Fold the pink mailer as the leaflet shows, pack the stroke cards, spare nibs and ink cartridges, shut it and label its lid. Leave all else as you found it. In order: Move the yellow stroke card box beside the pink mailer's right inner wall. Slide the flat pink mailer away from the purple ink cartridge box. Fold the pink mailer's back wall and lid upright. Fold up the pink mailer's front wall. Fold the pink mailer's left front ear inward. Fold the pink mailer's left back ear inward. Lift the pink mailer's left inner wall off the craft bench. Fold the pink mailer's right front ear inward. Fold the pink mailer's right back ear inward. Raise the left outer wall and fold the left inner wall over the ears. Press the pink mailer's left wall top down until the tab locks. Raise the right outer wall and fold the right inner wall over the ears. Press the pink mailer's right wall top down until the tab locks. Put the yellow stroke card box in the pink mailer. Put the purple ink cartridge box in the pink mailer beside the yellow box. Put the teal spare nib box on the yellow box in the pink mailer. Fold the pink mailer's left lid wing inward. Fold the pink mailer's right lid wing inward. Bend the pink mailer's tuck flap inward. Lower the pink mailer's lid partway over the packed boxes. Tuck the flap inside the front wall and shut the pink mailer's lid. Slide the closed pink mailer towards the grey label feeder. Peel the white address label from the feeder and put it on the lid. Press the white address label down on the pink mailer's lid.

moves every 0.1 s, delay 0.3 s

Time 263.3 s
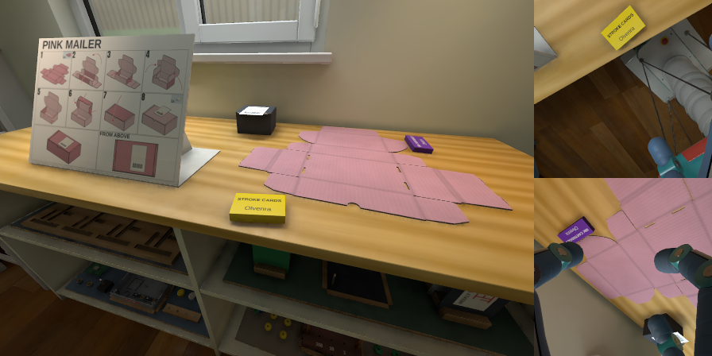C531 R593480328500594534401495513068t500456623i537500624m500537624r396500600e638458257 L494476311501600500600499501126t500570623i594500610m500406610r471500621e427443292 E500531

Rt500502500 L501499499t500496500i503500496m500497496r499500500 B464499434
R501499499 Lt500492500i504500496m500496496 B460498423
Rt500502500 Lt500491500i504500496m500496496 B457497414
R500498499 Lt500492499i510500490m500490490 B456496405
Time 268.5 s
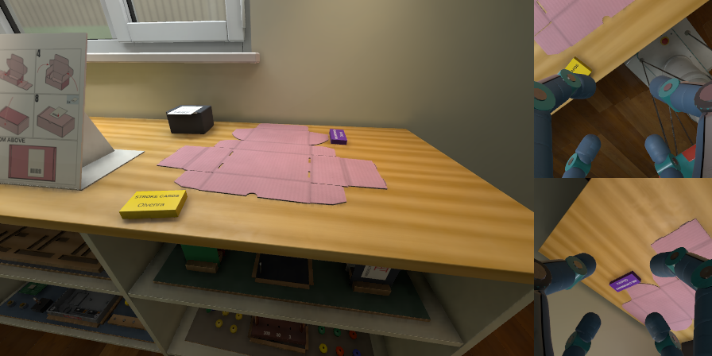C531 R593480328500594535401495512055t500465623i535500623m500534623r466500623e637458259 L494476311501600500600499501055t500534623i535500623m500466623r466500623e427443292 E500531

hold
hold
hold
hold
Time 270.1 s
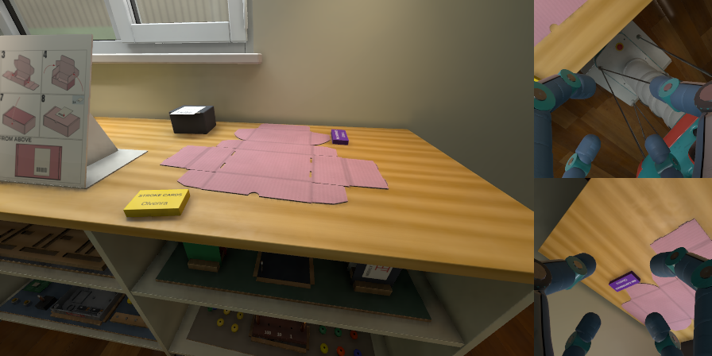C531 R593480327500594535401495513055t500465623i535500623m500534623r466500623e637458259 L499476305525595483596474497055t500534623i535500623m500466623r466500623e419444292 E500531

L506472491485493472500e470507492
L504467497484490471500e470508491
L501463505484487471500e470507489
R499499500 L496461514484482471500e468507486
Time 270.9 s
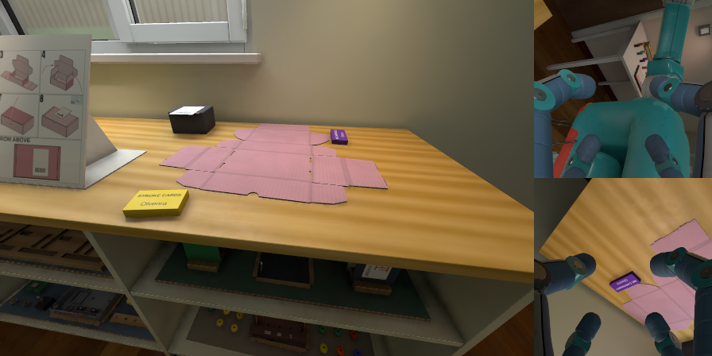C531 R593480328500594535401495513055t500465623i535500623m500534623r466500623e637458259 L505452300589533468543418537055t500534623i535500623m500466623r466500623e394449285 E500531

L458494551480465485500e472505476
L450507552478464490500e473506475
L444520548477464494500e475505474
L439533540475465498500
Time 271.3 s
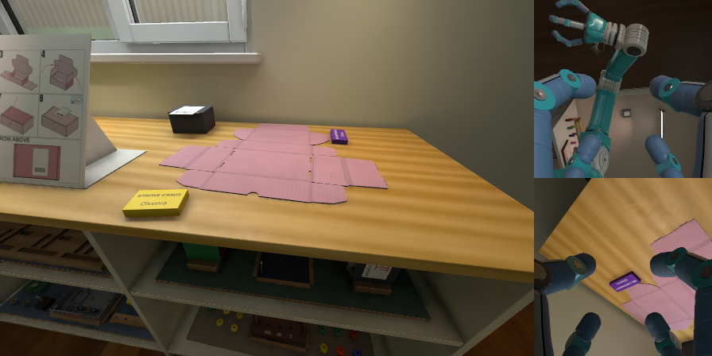C531 R593480328500594534401495513055t500465623i535500623m500534623r466500623e637458259 L491439322599493514485429569055t500534623i535500623m500466623r466500623e378452273 E500531

L435547530473467503500e479502471
L434554517472469505500e481502471
L435559503471472508500e484499471
L438560490470475510500e486498472
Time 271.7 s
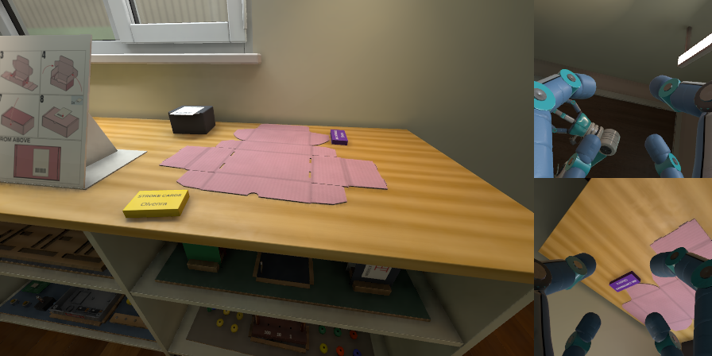C531 R593480328500594535401495513055t500465623i535500623m500534623r466500623e637458259 L469449341580498560447454571055t500534623i535500623m500466623r466500623e370454264 E500531

L443560478470479510500e488499473
L449557467470483510500e491498475
L456552459470486510500e492497476
L462545454471489509500e494496478
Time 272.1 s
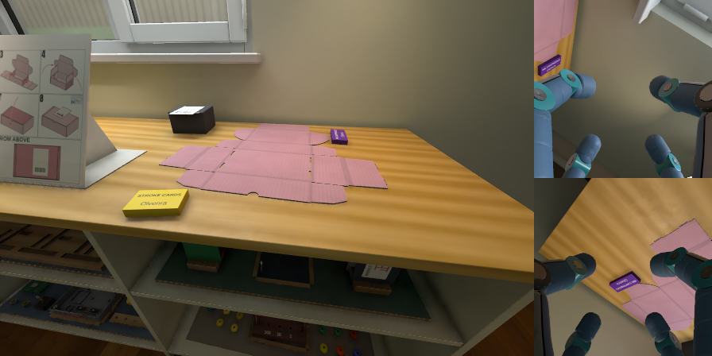C531 R593480328500594535401495513055t500465623i535500623m500534623r466500623e637458259 L439476344547537580422475557055t500534623i535500623m500466623r466500623e362454251 E500531

L468537452473491508500e495498480
L474529452475493507500
L480523455478495505500
L485517460481497504500
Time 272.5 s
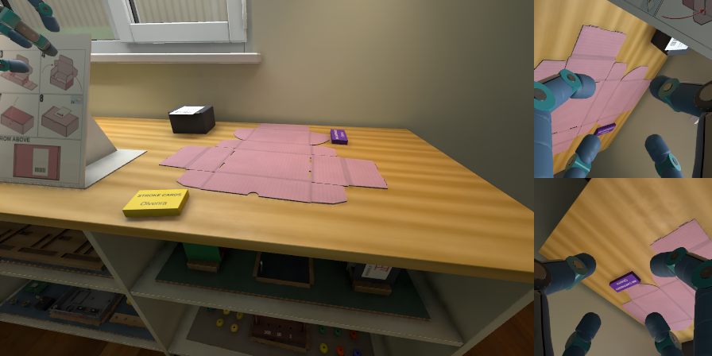C531 R593480328500594534401495513055t500465623i535500623m500534623r466500623e637458259 L418500327522575562413487547055t500534623i535500623m500466623r466500623e359453239 E500531

L488512466484498503500
L491508473488499502500
L495505480491499501500
L497502489495499501500
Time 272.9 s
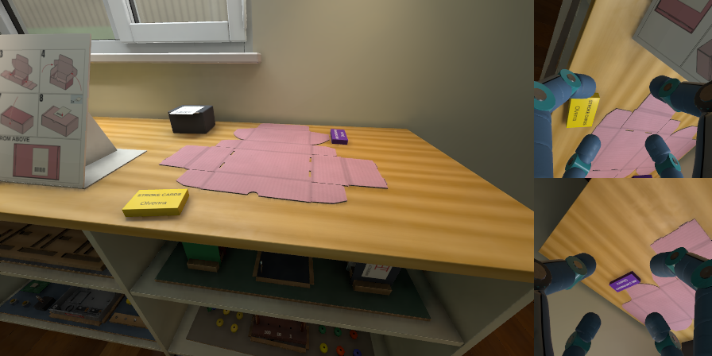C531 R593480328500594535401495513055t500465623i535500623m500534623r466500623e637458259 L408513304511594532409496542055t500534623i535500623m500466623r466500623e357451231 E500531

L499500496498500501500
hold
hold
hold
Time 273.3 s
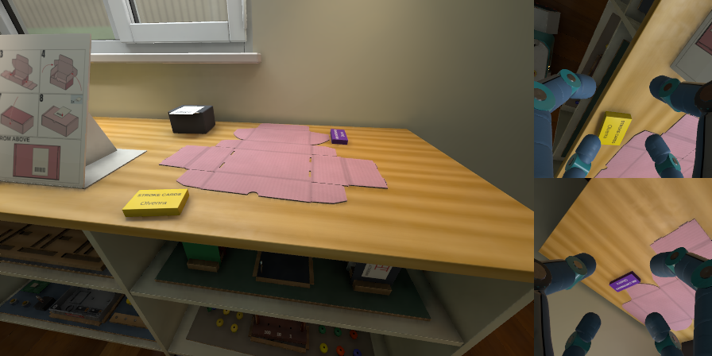C531 R593480328500594535401495513055t500465623i535500623m500534623r466500623e637458259 L405515297508597521409499541055t500534623i535500623m500466623r466500623e357451229 E500531

R476509501504489499500t500492500i508500500m500508500r492500500
R451519503508478499500t500484500i516500500m500517500r483500500
R441522503509474499500t500477500i523500500m500523500r477500500
R442522502509475498500t500478500i524500500m500524500r476500500
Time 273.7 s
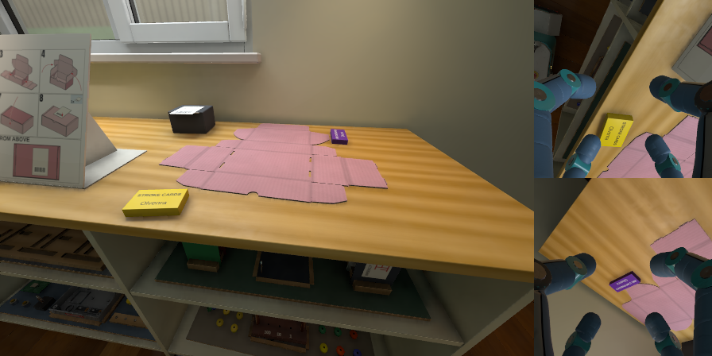C531 R593480328500594535401495513055t500465623i535500623m500534623r466500623e637458259 L405515297508597521409499541055t500534623i535500623m500466623r466500623e357451229 E500531

R443522501509475498500t500485500 L500498499
R442521500509475499500
R442521499509475499500
R443521499509475499500
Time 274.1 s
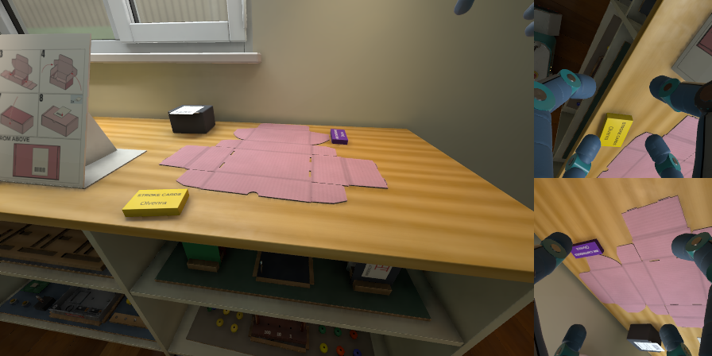C531 R566490329486588545404500472107t500439624i560500624m500560624r440500624e631467270 L405515297508597521409499541055t500534623i535500623m500466623r466500623e357451229 E500531

R443521498509475499500e474516523
R443521497509475499500e472517522
R443521496509475499500
R443522496509475498500
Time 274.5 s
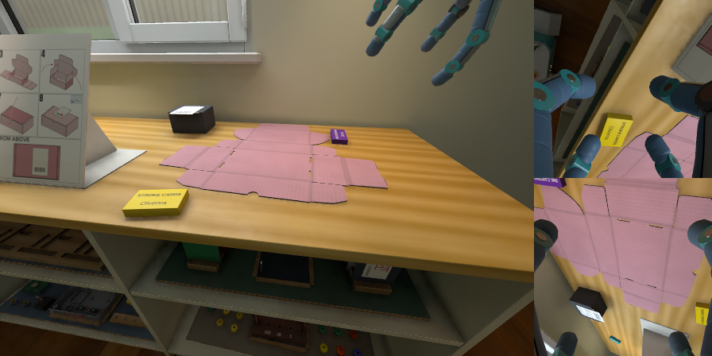C531 R540500329470582548422508438116t500435623i565500623m500565623r435500623e621475281 L405515297508597521409499541055t500534623i535500623m500466623r466500623e357451229 E500531

R443521495509476498500
R444521494509476499500
R444522493509475499500
R444522492509475499500
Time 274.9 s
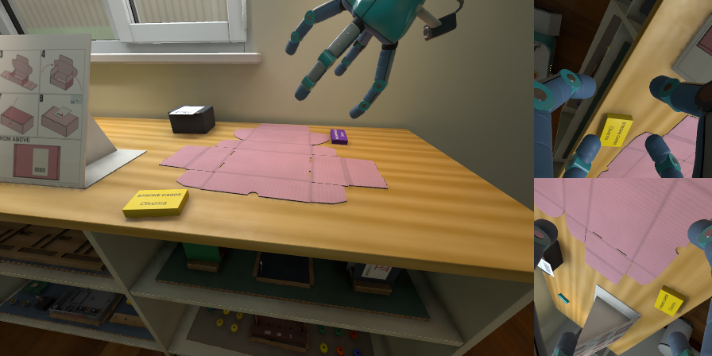C531 R514510327454577544451520415116t500435623i565500623m500565623r435500623e606484290 L405515297508597521409499541055t500534623i535500623m500466623r466500623e357451229 E500531

R444522491509475499500
R444523491509475499500
R444523491509474498500
R445523490509474498500
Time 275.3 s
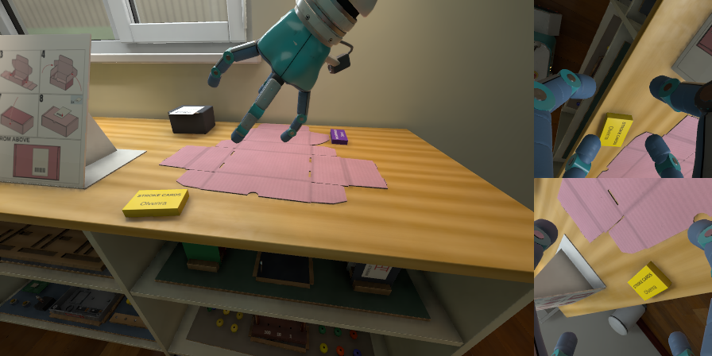C531 R488521324441573534487533406117t500435623i565500623m500565623r435500623e589490295 L405515297508597521409499541055t500534623i535500623m500466623r466500623e357451229 E500531

R447523489509475499500
R452522490509477499500
R471513494506485499500
R490503498
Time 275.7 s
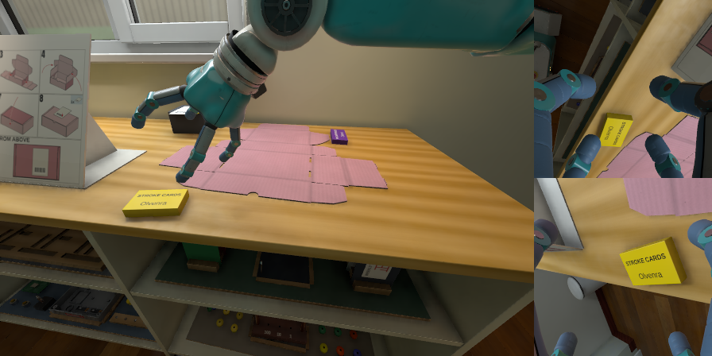C531 R463532319432571518524544414117t500435623i565500623m500565623r435500623e568493297 L405515297508597521409499541055t500534623i535500623m500466623r466500623e357451229 E500531

R500499499
R501498499
hold
hold
